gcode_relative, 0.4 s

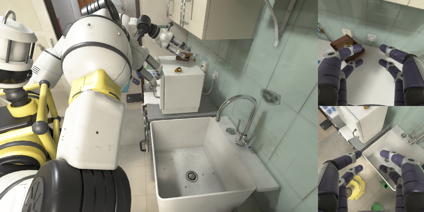R 620 -198 739, 52 27 -81, 45 -89 0, 61, tips 29 -43 235, 29 44 235, -29 44 234, -29 -44 235. L 1066 120 730, 80 -21 -56, -19 -98 9, 58, tips 29 42 235, 29 -42 234, -29 -42 234, -29 42 234. Camera 335 -835 1059, 40 72 -57, 87 -49 0

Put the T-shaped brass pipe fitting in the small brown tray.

T1 G91 G1 X-0.1 Y-0.6 Z0.0 A0.0 B0.0 C0.0 S61.5
T2 G91 G1 X-61.2 Y-66.4 Z3.4 A2.5 B4.8 C14.3 S57.7
